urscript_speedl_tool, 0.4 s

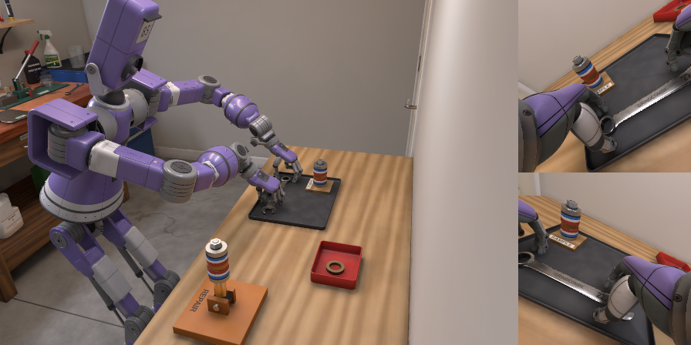R 13 756 1264, 8 98 19, 94 -1 -34, 30, tips 15 16 125, 15 78 125, 6 44 75, -10 40 66. L 74 756 1432, -1 100 -5, -94 1 34, 52, tips 15 -13 124, 24 -81 125, 7 -80 125, -10 -40 66. Base. Camera 775, -2 45 89, 100 4 0

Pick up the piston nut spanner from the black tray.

speedl(in_tool([-0.001, -0.001, 0.003, 0.00, 0.00, 0.00]), a=5) # right
rq_move(177) # right
set_thumb([0.000, 0.000, 0.000]) # right
set_index([0.000, 0.000, 0.000]) # right
set_middle([0.000, 0.000, 0.000]) # right
set_ring([0.000, 0.000, 0.000]) # right
speedl(in_tool([-0.001, 0.000, 0.002, 0.00, 0.00, 0.00]), a=5) # left
rq_move(137) # left
set_thumb([0.000, -0.013, 0.000]) # left
set_index([0.000, 0.015, 0.000]) # left
set_middle([-0.002, 0.014, -0.001]) # left
set_ring([0.000, 0.000, 0.000]) # left
set_base([0.000, 0.000, 0.000])
